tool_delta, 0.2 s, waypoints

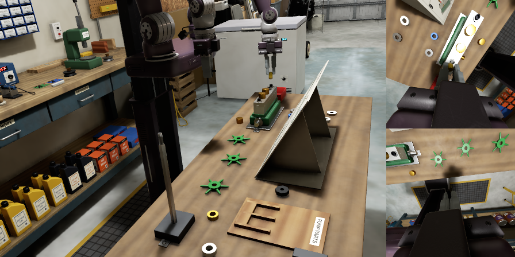R 18 306 1142, 0 100 0, -38 0 -92, 5. L 283 395 1398, -3 98 -20, -99 0 16, 15. Base. Camera 1385, -4 40 91, 99 11 0

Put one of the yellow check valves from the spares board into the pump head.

R500501500500500500495 L501500500500500500485 B500502500
